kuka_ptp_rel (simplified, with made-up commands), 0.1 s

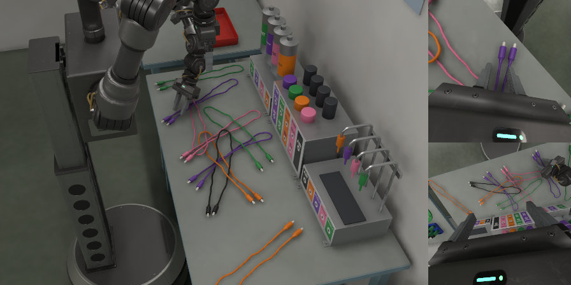R joints 163 11 -125 115 -40 57 -163, 374 -98 507, 0 0 -100, 0 100 0, 110. L joints 83 38 -121 116 -50 9 -163, 320 197 44, -41 -29 -86, -56 83 -1, 34. Torso joints 786. Base. Camera 115 -1380 1420, 16 69 -70, 97 -22 -1

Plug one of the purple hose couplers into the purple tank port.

L: PTP_REL {A1 0.82, A2 0.36, A3 0.25, A4 0.24, A5 -0.50, A6 0.78, A7 0.11}
